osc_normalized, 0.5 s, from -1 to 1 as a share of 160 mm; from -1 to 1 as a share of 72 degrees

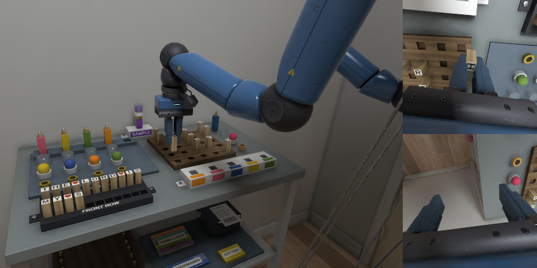R 456 -86 1028, 17 6 -98, -1 100 6, 94. L 470 334 946, 1 0 -100, 11 99 0, 14. Base. Camera -182 630 1255, 79 -47 -38, -49 -87 6

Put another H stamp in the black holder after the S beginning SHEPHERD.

[0.000, 0.000, 0.000, 0.000, 0.000, 0.000, -1.00, -0.356, 0.723, 0.060, 0.001, 0.002, -0.585, 0.99, 0.000, 0.000, 0.000]
